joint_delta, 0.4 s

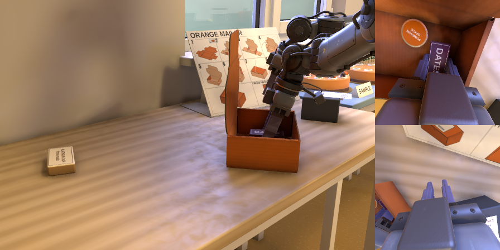R joints 0 17 -63 105 50 -75 13, 334 -46 871, 37 1 -93, 2 -100 0, 24. L joints -13 30 -54 107 34 -68 47, 263 160 804, 29 10 -95, 33 -94 0, 44. Torso joints 658. Base. Camera -45 1088 1133, 49 -82 -30, -86 -51 0

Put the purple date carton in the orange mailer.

R499500500500500500500500 L497496506494493504502515 B500500500
